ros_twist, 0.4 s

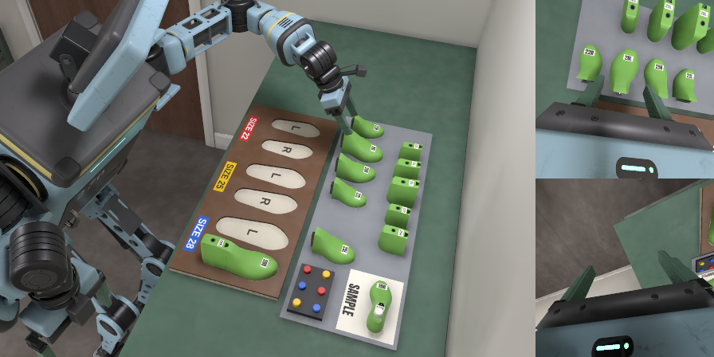R 401 -372 298, 0 0 -100, 0 100 0, 110. L 539 491 114, 49 9 -87, 17 -98 0, 69. Base. Camera 851 -580 1099, -31 59 -74, 88 47 0

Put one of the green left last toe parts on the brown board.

right_twist: {linear: {x: 0.000, y: 0.000, z: 0.000}, angular: {x: 0.00, y: 0.00, z: 0.00}}
right_gripper: {position: 0.110}
left_twist: {linear: {x: 0.004, y: 0.012, z: -0.024}, angular: {x: 0.00, y: 0.00, z: 0.00}}
left_gripper: {position: 0.069}
cmd_vel: {linear: {x: 0.000, y: 0.000}, angular: {z: 0.000}}
